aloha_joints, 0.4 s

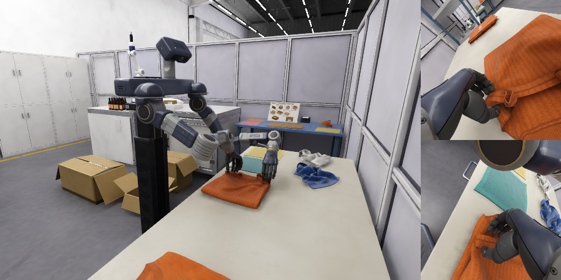R joints -3 64 -96 89 52 -56 21, 324 166 845, 0 -13 -99, 22 97 -13, 34, tips 15 22 124, 21 71 125, 4 71 125, -12 71 122, -27 74 109. L joints 25 40 -27 61 64 -93 -82, 530 147 850, 0 -17 -99, -8 98 -17, 34, tips 15 -22 124, 21 -71 125, 4 -71 125, -13 -72 122, -28 -73 109. Torso joints 599. Base. Camera 765 -983 1346, -43 86 -25, 89 45 1
[0.434, 0.695, -0.468, 1.071, 1.110, -1.629, -1.427, 0.35, 0.015, -0.022, 0.124, 0.021, -0.071, 0.125, 0.004, -0.071, 0.125, -0.013, -0.072, 0.122, -0.028, -0.073, 0.109, -0.051, 1.121, -1.682, 1.548, 0.909, -0.982, 0.362, 0.35, 0.015, 0.022, 0.124, 0.021, 0.071, 0.125, 0.004, 0.071, 0.125, -0.012, 0.071, 0.122, -0.027, 0.074, 0.109, 0.599, 0.000, 0.000, 0.000]

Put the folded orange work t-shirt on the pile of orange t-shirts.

[0.500, 0.747, -0.522, 1.052, 1.060, -1.669, -1.451, 0.35, 0.015, -0.022, 0.124, 0.021, -0.071, 0.125, 0.004, -0.071, 0.125, -0.013, -0.071, 0.122, -0.028, -0.073, 0.109, -0.123, 1.079, -1.636, 1.454, 0.868, -0.868, 0.359, 0.35, 0.015, 0.022, 0.124, 0.021, 0.071, 0.125, 0.004, 0.071, 0.125, -0.012, 0.071, 0.122, -0.027, 0.074, 0.109, 0.600, 0.000, 0.000, 0.000]
